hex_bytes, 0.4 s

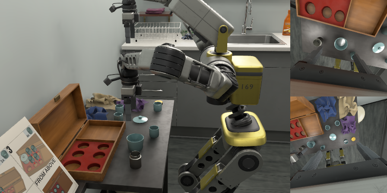R -76 272 1391, 0 100 0, 13 0 99, 110. L -68 496 1047, 0 100 0, 13 0 99, 98. Base. Camera 1452, -1 38 92, 100 3 0

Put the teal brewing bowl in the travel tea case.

80080080080080080000078D869AD180A8047FF22E800800800
